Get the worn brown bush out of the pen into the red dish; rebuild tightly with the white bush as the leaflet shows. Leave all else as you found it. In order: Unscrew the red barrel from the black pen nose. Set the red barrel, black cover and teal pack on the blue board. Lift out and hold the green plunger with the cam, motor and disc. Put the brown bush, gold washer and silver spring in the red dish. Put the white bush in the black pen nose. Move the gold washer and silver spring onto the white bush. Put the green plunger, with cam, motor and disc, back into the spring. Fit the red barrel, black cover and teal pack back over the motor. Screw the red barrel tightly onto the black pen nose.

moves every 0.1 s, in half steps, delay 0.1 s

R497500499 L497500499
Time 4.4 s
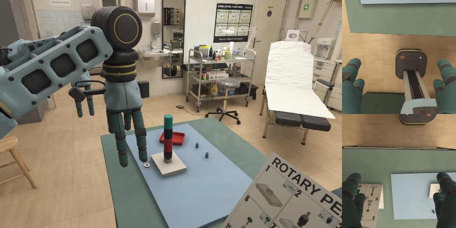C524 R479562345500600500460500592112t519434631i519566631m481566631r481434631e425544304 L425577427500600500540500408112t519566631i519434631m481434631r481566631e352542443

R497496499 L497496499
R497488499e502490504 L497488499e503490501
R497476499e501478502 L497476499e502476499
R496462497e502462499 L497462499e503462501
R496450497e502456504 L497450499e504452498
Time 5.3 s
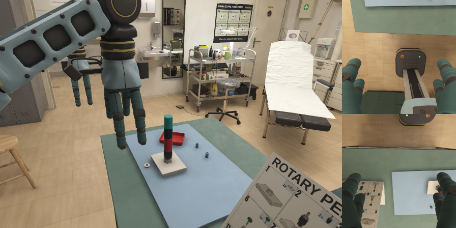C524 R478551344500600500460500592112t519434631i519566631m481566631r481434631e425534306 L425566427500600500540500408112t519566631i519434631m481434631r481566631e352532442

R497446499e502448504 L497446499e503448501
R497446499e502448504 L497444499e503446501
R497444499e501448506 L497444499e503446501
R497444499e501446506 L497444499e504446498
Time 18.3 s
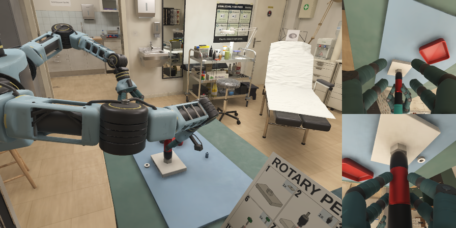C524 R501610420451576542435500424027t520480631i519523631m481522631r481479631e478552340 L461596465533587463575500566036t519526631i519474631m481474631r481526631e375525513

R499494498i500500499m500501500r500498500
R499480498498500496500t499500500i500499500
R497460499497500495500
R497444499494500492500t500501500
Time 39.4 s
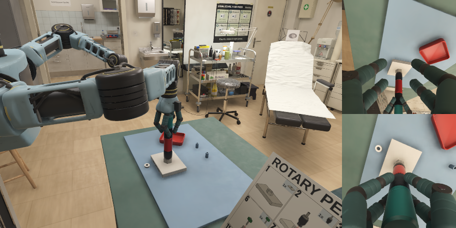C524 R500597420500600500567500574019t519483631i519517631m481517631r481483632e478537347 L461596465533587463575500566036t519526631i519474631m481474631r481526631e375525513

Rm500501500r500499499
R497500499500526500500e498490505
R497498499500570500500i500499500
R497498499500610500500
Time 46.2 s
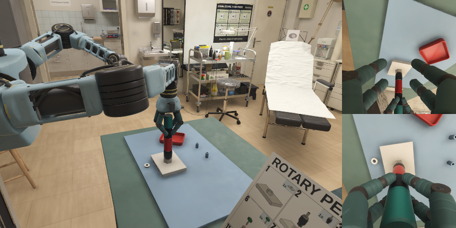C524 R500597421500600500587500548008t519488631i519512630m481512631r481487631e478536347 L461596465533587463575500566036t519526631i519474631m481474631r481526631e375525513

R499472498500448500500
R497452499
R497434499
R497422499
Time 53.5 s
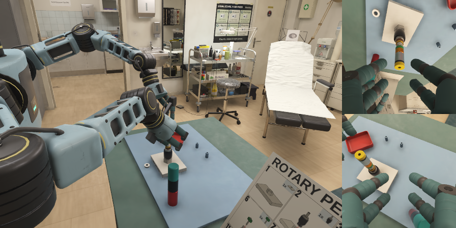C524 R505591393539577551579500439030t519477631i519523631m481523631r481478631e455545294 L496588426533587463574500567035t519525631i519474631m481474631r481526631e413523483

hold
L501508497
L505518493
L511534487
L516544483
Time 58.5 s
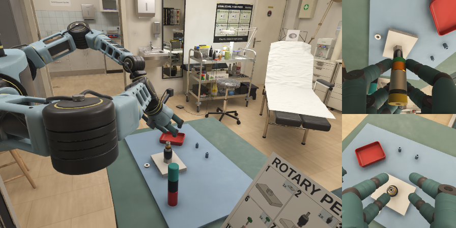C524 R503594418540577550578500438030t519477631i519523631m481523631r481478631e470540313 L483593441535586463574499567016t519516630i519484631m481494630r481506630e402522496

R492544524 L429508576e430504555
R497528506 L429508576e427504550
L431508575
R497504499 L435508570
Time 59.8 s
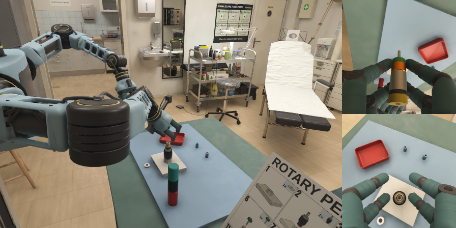C524 R502601423540577550578500438030t519477631i519523631m481523631r481478631e474543320 L461596466534586463575499567016t519516630i519484631m481494630r481506630e375525514

hold
L498500496
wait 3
R497512499
R499526498502498499500
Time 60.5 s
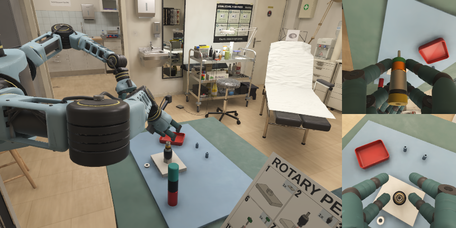C524 R502601423540577550578500438030t519477631i519523631m481523631r481478631e474543320 L462596465534586463575499567016t519516630i519484631m481494630r481506630e375525513

R499540498
R499542498
R497542499
R497536499
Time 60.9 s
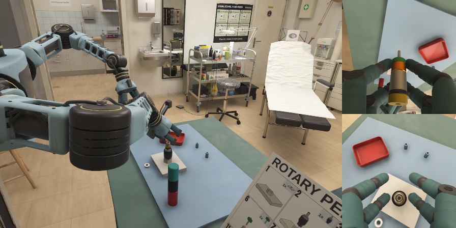C524 R502607423540576551579500438030t519477631i519523631m481523631r481478631e474546321 L462596465534586463575499567016t519516630i519484631m481494630r481506630e375525513

hold
R496510497
hold
hold
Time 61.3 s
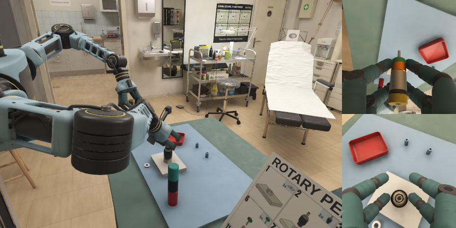C524 R502611423540576551579500439030t519477631i519523631m481523631r481478631e474548321 L462596465534586463575499567016t519516630i519484631m481494630r481506630e375525514

hold
Rt500504500i500495500m500496500r500504500
hold
Rm500496500
Rt500504500i500495500m500496500r500504500
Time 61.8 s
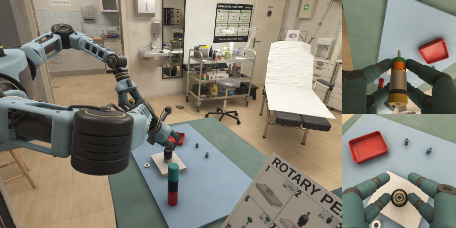C524 R502611423540576551579500439024t519480631i519520631m481521631r481480631e474548321 L462596465534586463575499567016t519516630i519484631m481494630r481506630e375525514

Rt500504500i500495500m500496500r500504500
Rm500496500
Rt500504500i500495500m500501500r500499500
Rt500504500i500495500m500501500r500499500
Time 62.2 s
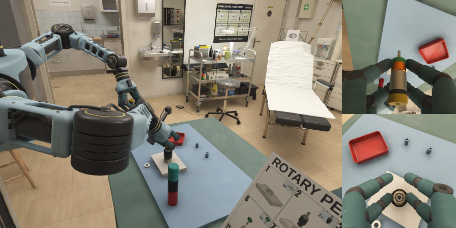C524 R502611423540576551579500439014t519484631i519515631m481517631r481483631e474548321 L462596465534586463575499567016t519516630i519484631m481494630r481506630e375525514

hold
Rt500504500i500495500
Rt500504500i500495500
Ri500495500
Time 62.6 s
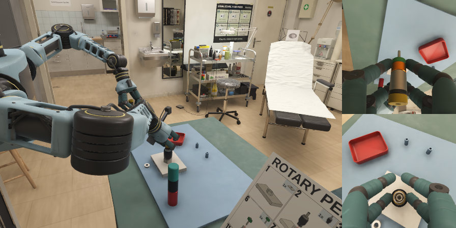C524 R502611423540576551579500439004t519489631i519509631m481519631r481482631e474548321 L462596465534586463575499567016t519516630i519484631m481494630r481506630e375525513

Rt500504500i500495500
Rt500504500i500497500
Rt500504500
Rt500502499i500496498m500496499r500504499
Rt500503498i500493497m500493498r500506498
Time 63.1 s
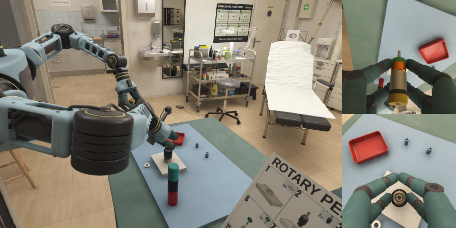C524 R502611423540576551579500439000t519493631i519506632m481519631r481482631e474548321 L462596465534586463575499567016t519516630i519484631m481494630r481506630e375525513

Rt500503500i500498499m500495500r500504500
Rt500503499i500495498m500497499r500503499
Rt500504499i500494498m500496499r500504499
Rm500496498
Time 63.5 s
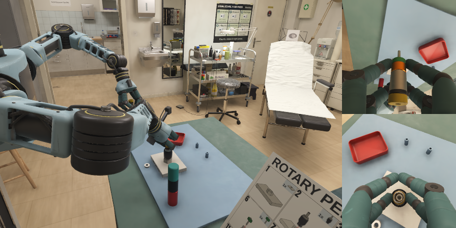C524 R502611423540576551579500439000t519493631i519506631m481517631r481483631e474548321 L462596465534586463575499567016t519516630i519484631m481494630r481506630e375525514

hold
R499492498i500494497
R499482498t500503499
R499466498t500502498i500495497
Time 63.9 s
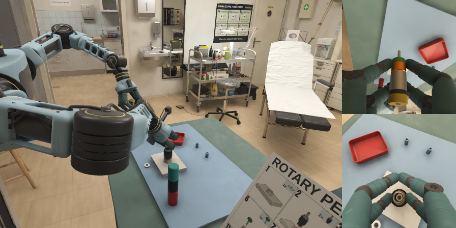C524 R502611423540576551579500439000t519493631i519506632m481517631r481483631e474547321 L462596465534586463575499567016t519516630i519484631m481494630r481506630e375525514

R497456499
R499446507
R500442521
R504456546e514476544
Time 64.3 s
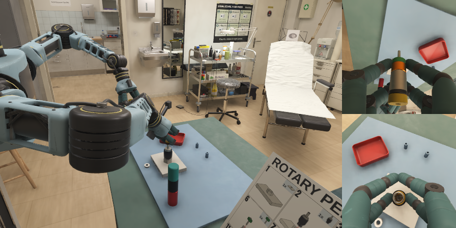C524 R502605423540576551579500438000t519493630i519505631m481517631r481483631e474545320 L462596465534586463575499567016t519516630i519484631m481494630r481506630e375525514

R507484578i500496498e523484578
R508514602
R510532617t500502499
R509540620
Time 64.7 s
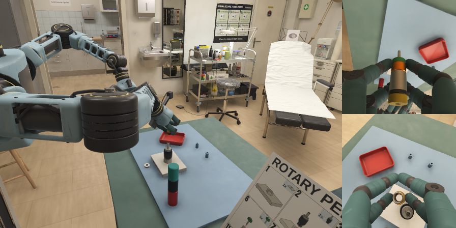C524 R504602436539577551579500439000t519493630i519506631m481517631r481483631e478543336 L462596465534586463575499567016t519516630i519484631m481494630r481506630e375525513

R509542620
R508544618
R509546615
R506554598
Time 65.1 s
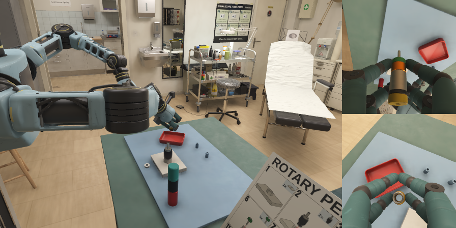C524 R506608454539577550579500439000t519493630i519505631m481517631r481483631e478547352 L462596465534586463575499567016t519516630i519484631m481494630r481506630e375525513

R503564571
R501564540
R499552516
R498536501
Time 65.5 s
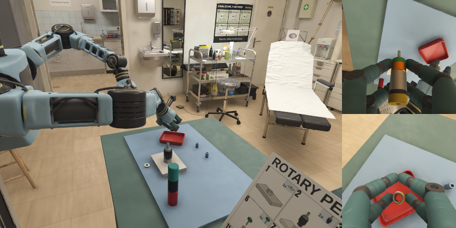C524 R507619469539577550579500439000t519493630i519505631m481517631r481483631e474555368 L461596466534586463575499567016t519516630i519484631m481494630r481506630e375525514

hold
Ri500497498
hold
hold
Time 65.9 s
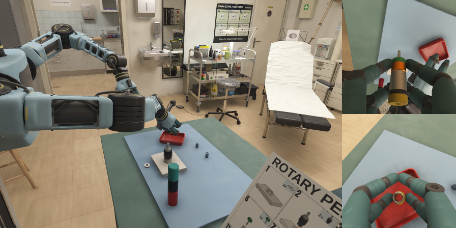C524 R507623469540576551579500439000t519493630i519506630m481517631r481483631e474557369 L461596465534586463575499567016t519516630i519484631m481494630r481506630e375525514

hold
hold
hold
R500498496
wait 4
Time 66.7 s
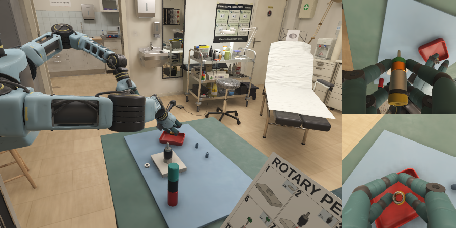C524 R507623469540576551579500439000t519493630i519506630m481517631r481483631e474557368 L461596465534586463575499567016t519516630i519484631m481494630r481506630e375525514

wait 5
Lt500493498i500514494
hold
hold
hold
hold
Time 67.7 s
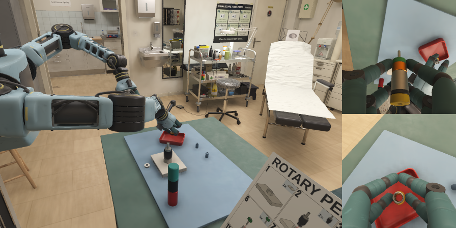C524 R507623469540576551579500439000t519493630i519506630m481517631r481483631e474557368 L461596465534586463575499567016t519516631i519484630m481494630r481506630e375525514

R497508499
R496516500
R494524501498500501500
R495528498
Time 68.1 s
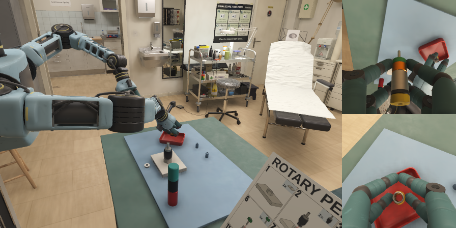C524 R507625469539577551579500439000t519493630i519506630m481517631r481483631e473558369 L461596465534586463575499567016t519516631i519484630m481494630r481506630e375525514

R496526497
R498522496
R498514496
Rt500501500 Li500512495
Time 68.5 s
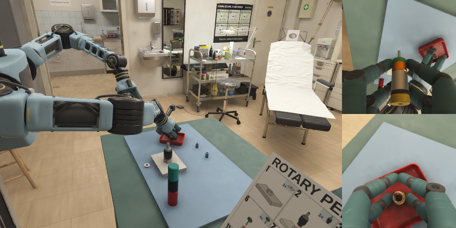C524 R506629469539577550579500438000t519493630i519506630m481517631r481483631e473560370 L461596465534586463575499567016t519516631i519484630m481494630r481506630e375525514

Rt500497500i500502500m500498499r500502499
Rt500489501i500511501m500502500r500498500
Rt500485501i500517501m500505501r500495501
Rr500495501
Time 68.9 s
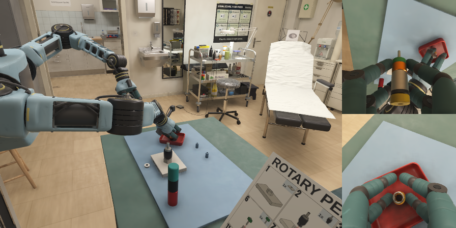C524 R506629469539577550579500438008t519487631i519511631m481517630r481483631e473560370 L461596465534586463575499567016t519516631i519484630m481494630r481506630e375525514

Rm500505501r500495501
Ri500504500m500505501r500495501
Ri500501500r500495501
R499500498t500501500m500505501
R499492498
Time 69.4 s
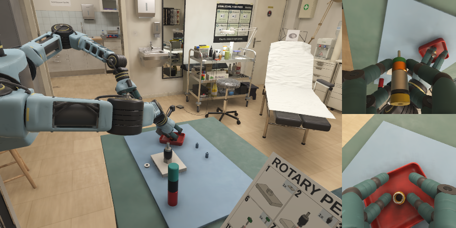C524 R506629469539577550579500438029t519477631i519523631m481521631r481479631e473560370 L461596465534586463575499567016t519516631i519484630m481494630r481506630e375525514

R499480498i500499499r500496500
R499464498i500499500m500502500r500498500
R499452498m500499500r500501500
R498454496m500498499
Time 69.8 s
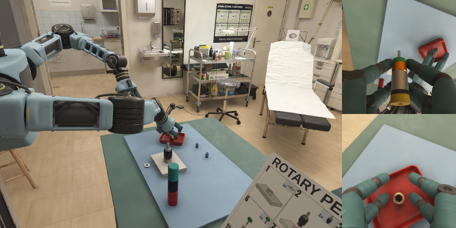C524 R506626469539577550579500438027t519478631i519522631m481524632r481476631e473559370 L462596465534586463575499567016t519516631i519484630m481494630r481506630e375525514

R498462496r500502500e504476500
R498478496m500498500
Rm500499500
hold
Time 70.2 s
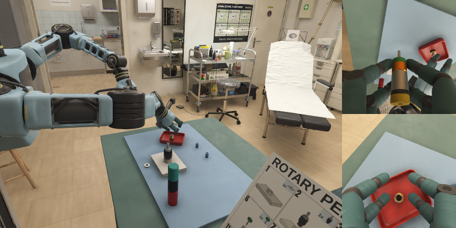C524 R506620469539577550579500438027t519478631i519522631m481522631r481478631e474555369 L461596465534586463575499567016t519516631i519484630m481494630r481506630e375525514

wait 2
Rt500494502i500506502m500506502r500494502
Rt500479503i500521503m500520503r500480503
Rt500469502i500535502m500535502r500465502
Rt500463498i500538498m500538498r500462498
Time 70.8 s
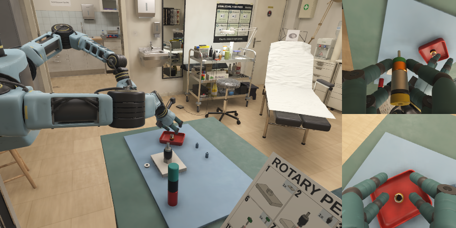C524 R506620469539577550579500439050t519466634i519532634m481532634r481468634e474554369 L461596465534586463575499567016t519516631i519484630m481494630r481506630e375525514

Ri500528497m500528497
hold
Ri500507498 Lm500509495r500491495
Rt500498499m500503499 Lt500492497i500512496
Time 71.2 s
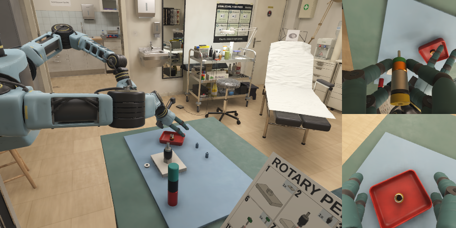C524 R506620469539577550579500439112t519436632i519563632m481563632r481437632e474554369 L461596465534586463575499567016t519516631i519484630m481494630r481506630e375525514

R499496498t500505499i500495499m500495499r500505499 Lm500510495r500490495
R498484496498500501500t500511500i500488500m500489500r500511500 Lm500509495r500491495
R497466495496502505500t500512500m500489500r500511500 Lm500510495r500490495
R493438486491504509500t500512500i500489500m500489500r500511500
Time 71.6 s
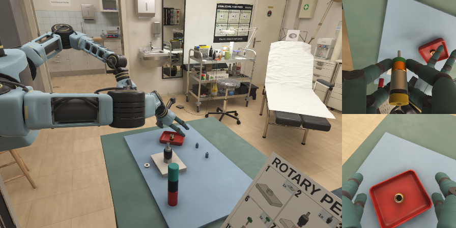C524 R506619469539577550579500439105t519440631i519561631m481561631r481439631e474554369 L461596465534586463575499567016t519516630i519484631m481494630r481506630e375525514

R483418473487504514500t500511500i500489500m500489500r500511500
R468414447482506518500t500511495i500489498m500489498r500511498
R456424421480506522500t500511489i500489493m500489493r500511492
R445450400478506523500t500517483i500488487m500488487r500513487
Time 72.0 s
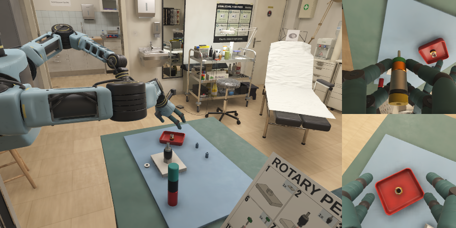C524 R504608465535582544577501437077t519454631i519548631m481548631r481453631e475547366 L461596465534586463575499567016t519516630i519484631m481494630r481506630e375525514

R440472387478506523500t500514485i500484483m500484483r500516483
R438488381479506520500t500511488i500487485m500487485r500513485
R437494380479506520500t500508493i500490489m500490489r500510489
R435500381479506520500t500508496i500492493m500492493r500508493
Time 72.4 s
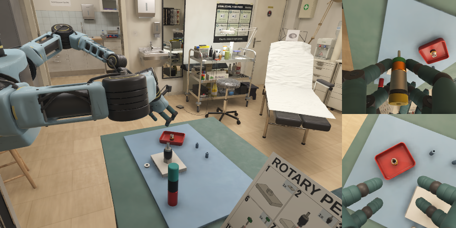C524 R495602448526590533575503434042t519472613i519531616m481531616r481470616e478541353 L461596465534586463575499567016t519516630i519484631m481494630r481506630e375525514

R436508382477506521500t500504498i500492496m500492496r500508496
R439526388475508522500t500505500i500492498m500492498e497498438
R443546396474508523500t500504499i500498498m500498498r500502498e496504454
R453570414474508523500t500503500i500496500m500496500r500503500
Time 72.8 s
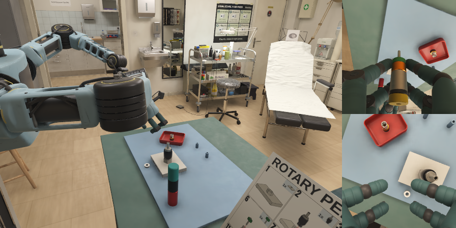C524 R484603428517596522572503431026t519479609i519522609m481522609r481478609e478540340 L461596465534586463575499567016t519516630i519484631m481494630r481506630e375525514

R462590432474508523500t500501499i500497499m500497499r500503499
R474600455474508520500t500500501i500498501m500498501r500503501
R483598473478508518500t500502500i500498499m500498499r500502500
R491580487t500500501i500500501m500500501r500501501
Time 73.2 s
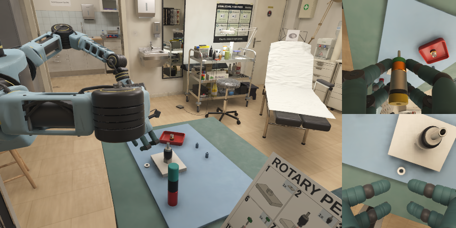C524 R477616415506600507568502427020t519482608i519518609m481518609r481481608e478544337 L461596465534586463575499567016t519516630i519484631m481494630r481506630e375525514

R495556494492502506500
R496530497
hold
hold
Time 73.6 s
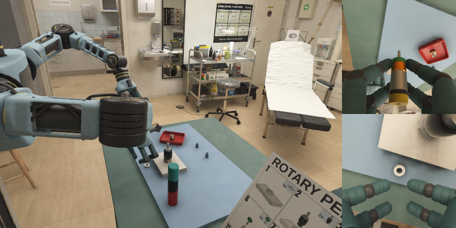C524 R476628414500600500567500426020t519482609i519518610m481518610r481482609e478549341 L461596465534586463575499567016t519516630i519484631m481494630r481506630e375525514

R499500498
R499500498
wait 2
R499510498
R500522500
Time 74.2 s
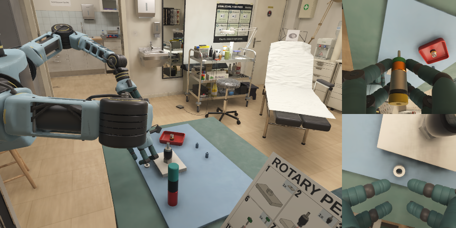C524 R476628414500600500567500426020t519482609i519518610m481518610r481482609e478549341 L461596465534586463575499567016t519516630i519484631m481494630r481506630e375525514

R502534499
R502538499498500501500
R500536500
R499530498
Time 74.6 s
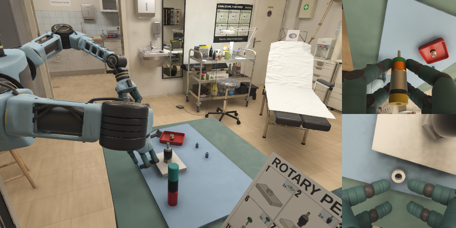C524 R477634414500600500567500426020t519482609i519518610m481518610r481482609e478552342 L461596465534586463575499567016t519516630i519484631m481494630r481506630e375525514

R499520498
hold
hold
hold
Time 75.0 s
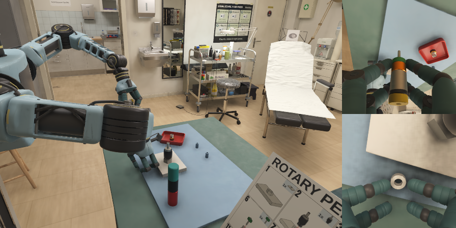C524 R477637414500600499567500426020t519482609i519518610m481518610r481482609e478554343 L461596465534586463575499567016t519516630i519484631m481494630r481506630e375525514

Rt500505500i500494500m500494500r500505500
hold
Rt500505500r500505500
Rt500500499i500500499m500494500r500505500
Ri500500499m500494499r500505500
